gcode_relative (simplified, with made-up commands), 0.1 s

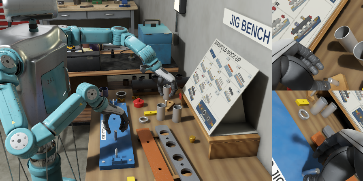R 463 -122 67, 2 -2 -100, 76 65 0, 39, tips 15 20 124, 21 73 125, 4 74 126. L 618 210 90, 0 0 -100, -100 -1 0, 26, tips 15 -26 124, 21 -67 125, 4 -67 125. Base. Camera 809 -1063 713, -24 87 -43, 97 26 -1

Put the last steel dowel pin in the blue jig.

T1 G91 G1 X7.4 Y3.7 Z3.9 A0.4 B0.3 C0.0 S38.9
